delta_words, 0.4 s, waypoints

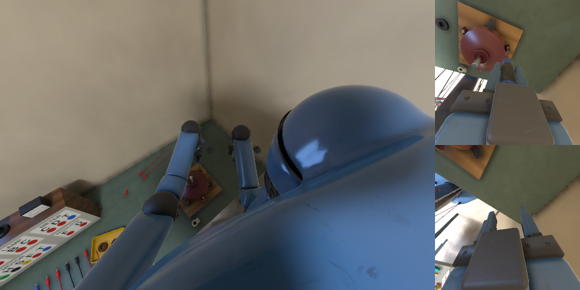R 96 751 416, 0 100 0, 4 0 100, 52. L -107 734 425, 0 100 0, 64 0 76, 30. Base. Camera 951, 0 83 56, 100 0 0

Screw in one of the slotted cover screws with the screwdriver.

R right 0 L down 8 cw 1 close 10 B500500500
